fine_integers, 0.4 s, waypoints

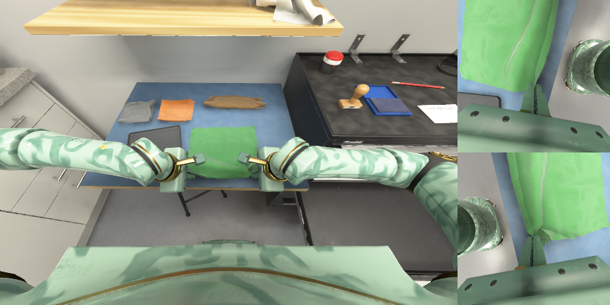R 360 -86 848, 29 22 -93, 96 1 30, 2. L 358 121 848, 29 -20 -94, -96 1 -29, 3. Base. Head 0 58. Camera 159 0 1301, 53 0 -85, 0 -100 0
35995,-8635,84767,20998,21899,5584,189,35796,12080,84751,-21019,21816,-5406,282,0,0,0,-10,10126

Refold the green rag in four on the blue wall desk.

36002,-8641,84769,21002,21904,5579,0,35393,11964,84552,-21482,21883,-4385,1626,8,-16,2,-10,10118
